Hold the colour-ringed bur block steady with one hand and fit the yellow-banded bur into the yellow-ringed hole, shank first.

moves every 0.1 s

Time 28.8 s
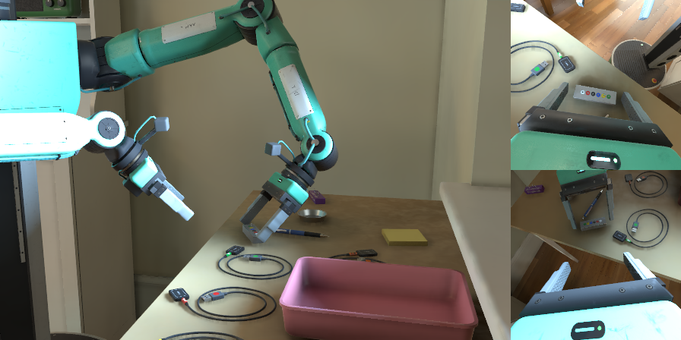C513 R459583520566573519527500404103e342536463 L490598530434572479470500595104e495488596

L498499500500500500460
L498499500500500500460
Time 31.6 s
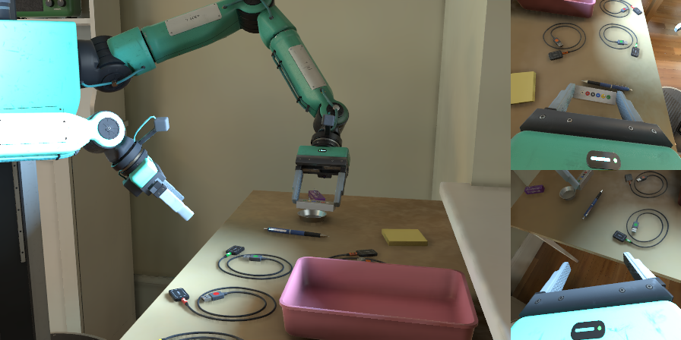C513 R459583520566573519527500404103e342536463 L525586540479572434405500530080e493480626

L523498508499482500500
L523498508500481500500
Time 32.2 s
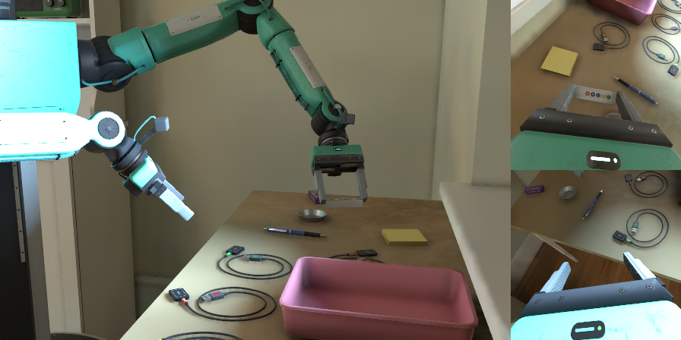C513 R459583520566573519527500404103e342536463 L541587546508572431401500488080e492481633

L522501509500481500500
L522501509499482500500
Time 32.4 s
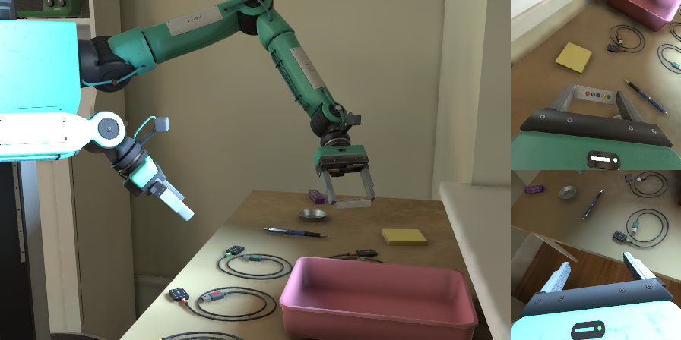C513 R459583520566573519527500404103e342536463 L547588548518572433403500474080e492481634

L522502510499482500500
L522504510500481500500
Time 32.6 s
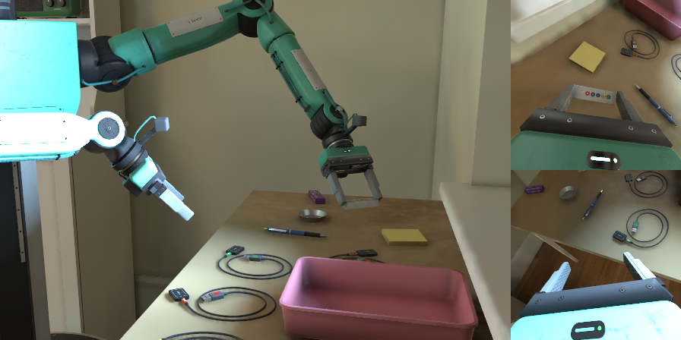C513 R459583520566573519527500404103e342536463 L552589550527572436408500461080e493483635

L522505510500481499500
L521506510500482499500
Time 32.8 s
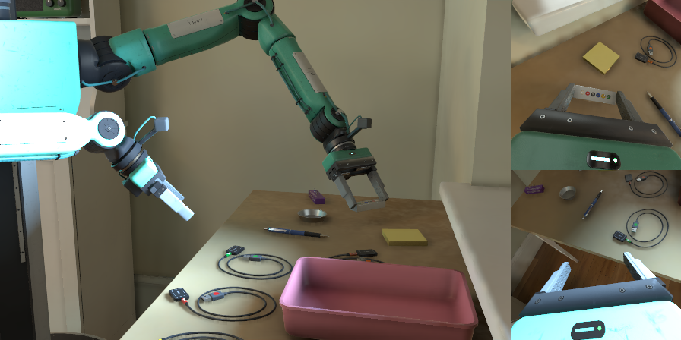C513 R459583520566573519527500404103e342536463 L557590552536572441414500448080e493484635

L520507510500482500500
L517509509500483500500
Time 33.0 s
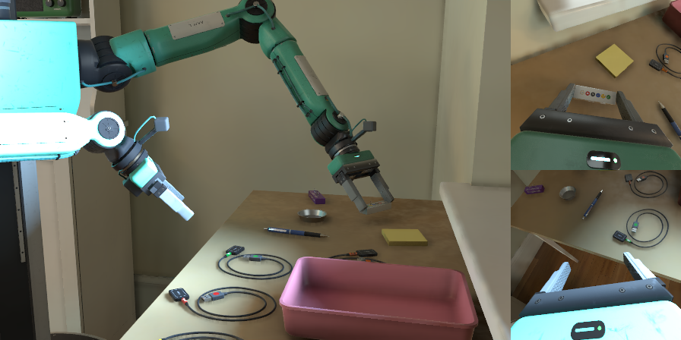C513 R459583520566573519527500404103e342536463 L561593554544572446422500437080e494487635

L513510508500485500500
L509509505500489500500
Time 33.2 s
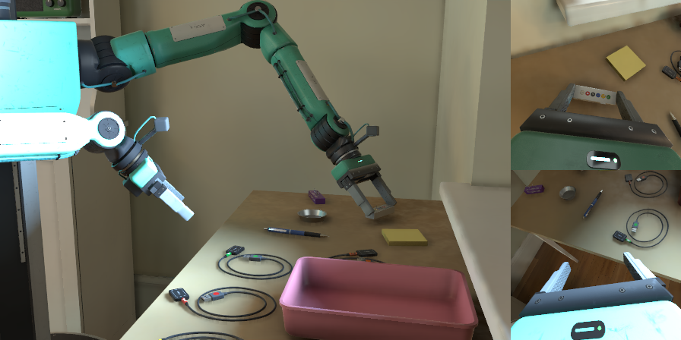C513 R459583520566573519527500404103e342536463 L564595555549572451429500429080e495490635

L505507503500494499500
L501505502500497499500
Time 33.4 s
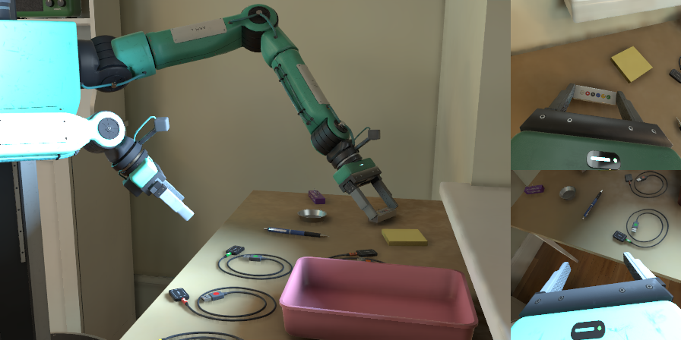C513 R459583520566573519527500404103e342536463 L565597556551572453432501427080e495492635

L499503502
hold
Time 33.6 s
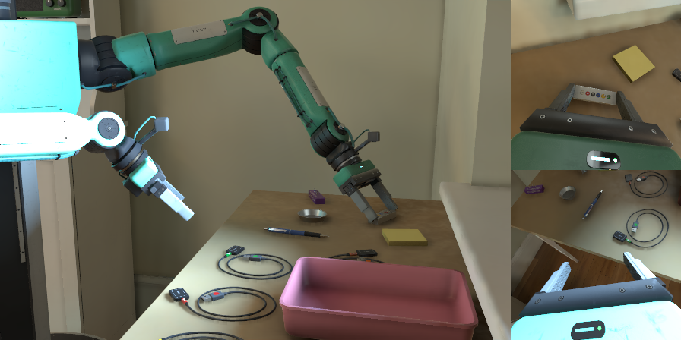C513 R459583520566573519527500404103e342536463 L565598556551572453432501426080e496494636

hold
hold
L499498500
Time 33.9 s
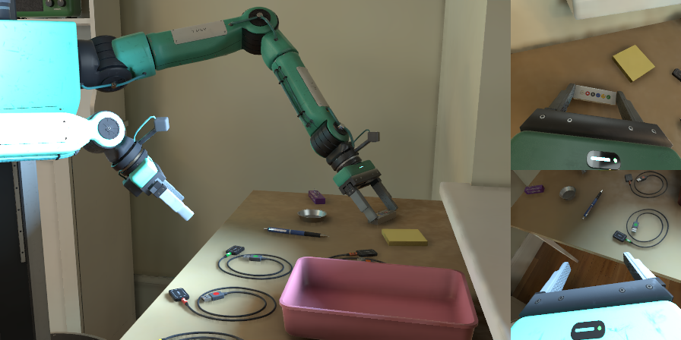C513 R459583520566573519527500404103e342536463 L565598556551572453432501427080e496494636

L499498500499500500524
hold
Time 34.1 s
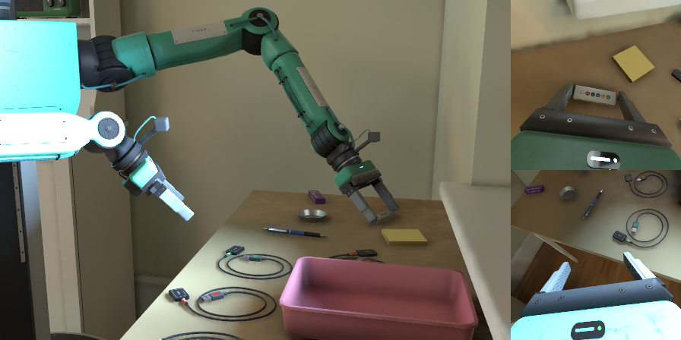C513 R459583520566573519527500404103e342536463 L565598556551572453432500427088e496494636

L498498501500500500500
hold
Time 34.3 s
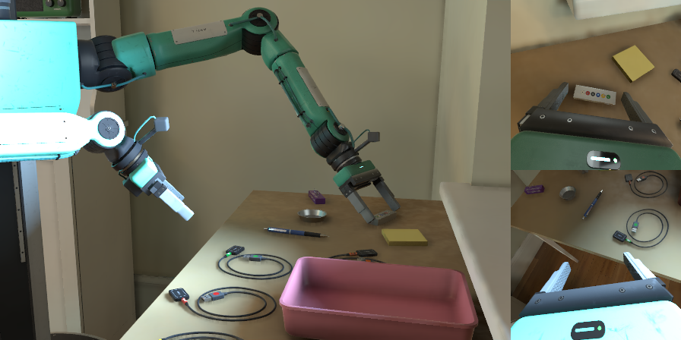C513 R459583520566573519527500404103e342536463 L565598556551572453432500427104e496494636

L499497500
L499491501
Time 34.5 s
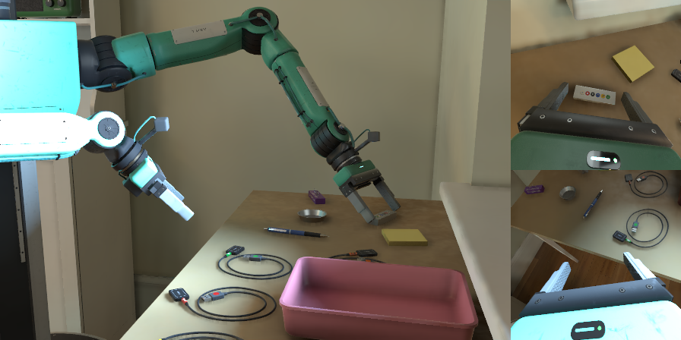C513 R459583520566573519527500404103e342536463 L565598556551572453432500427104e496494636

L498484502
L495475503
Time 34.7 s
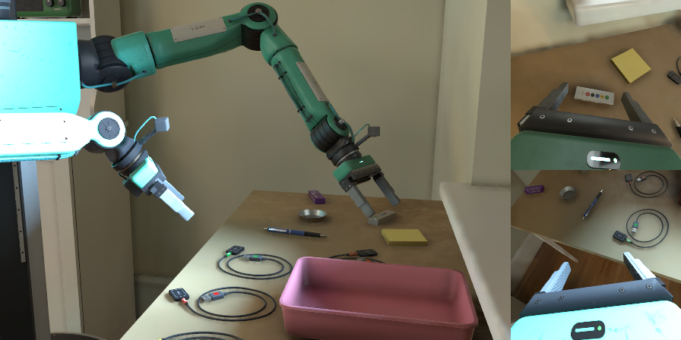C513 R459583520566573519527500404103e342536463 L565594556551572453432500427104e495491636

L493468506
L490467509
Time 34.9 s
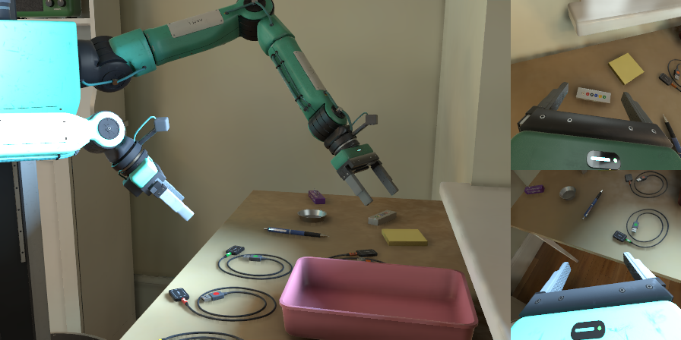C513 R459583520566573519527500404103e342536463 L563587558551572453432500427104e493485637

L488469511
L490476509
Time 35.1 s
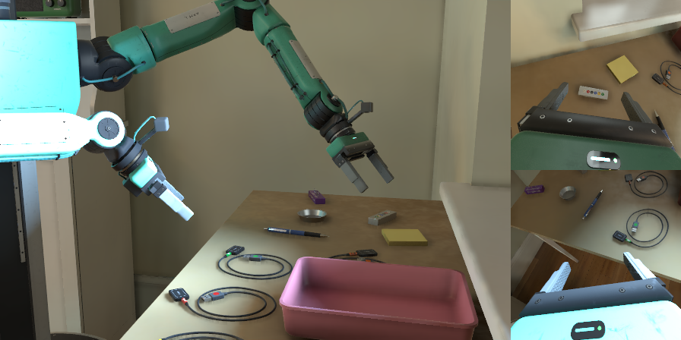C513 R459583520566573519527500404103e342536463 L561581560551572453432500426104e490478639

L493483506
L496489503
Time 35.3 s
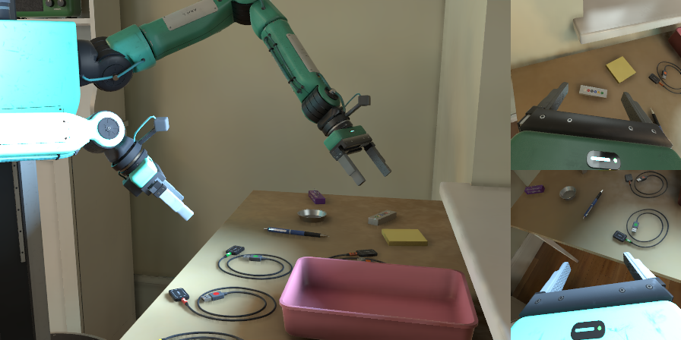C513 R459583520566573519527500404103e342536463 L560578561551572453432500427104e488475639

L497493502
hold
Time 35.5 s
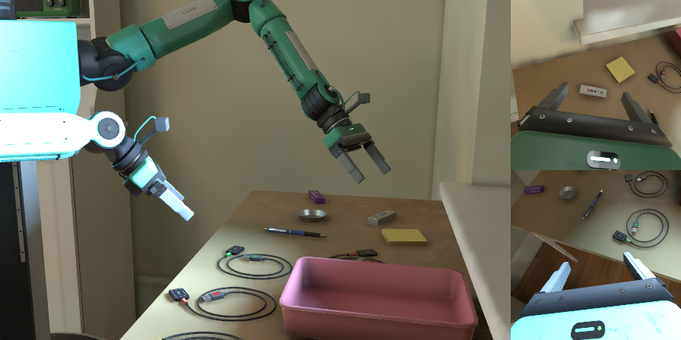C513 R459583520566573519527500404103e342536463 L560577561551572453432500427104e487473639

hold
hold
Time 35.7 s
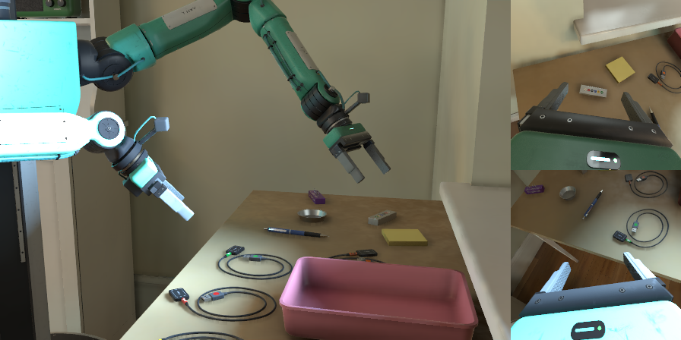C513 R459583520566573519527500404103e342536463 L560577561551572453432500426104e487473639

hold
hold
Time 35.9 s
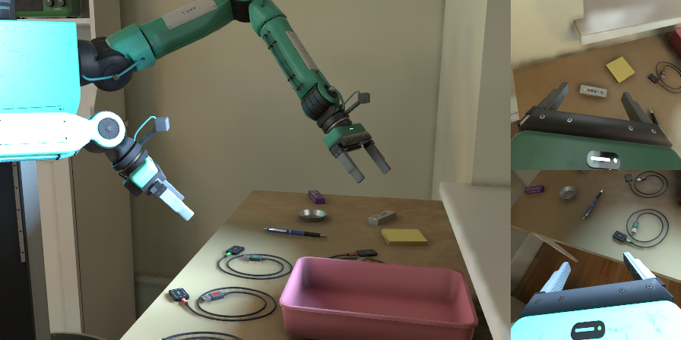C513 R459583520566573519527500404103e342536463 L560577561551572453432500426104e487473639

hold
hold
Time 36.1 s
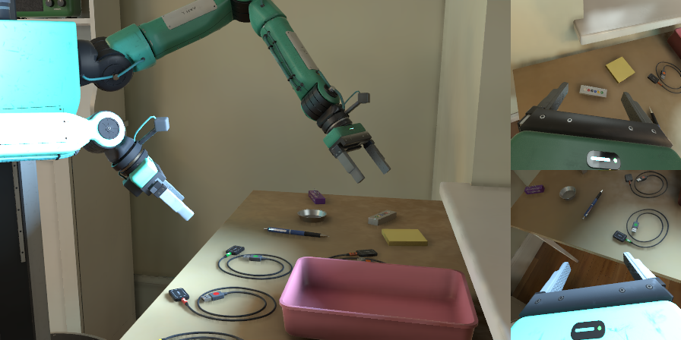C513 R459583520566573519527500404103e342536463 L560577561551572453432500426104e487473639

hold
hold
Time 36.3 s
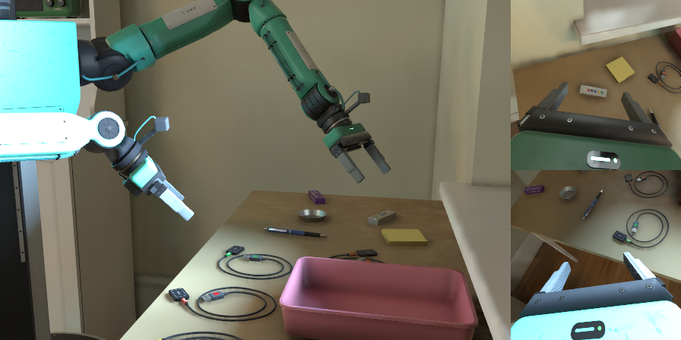C513 R459583520566573519527500404103e342536463 L560577561551572453432500426104e487473639

done
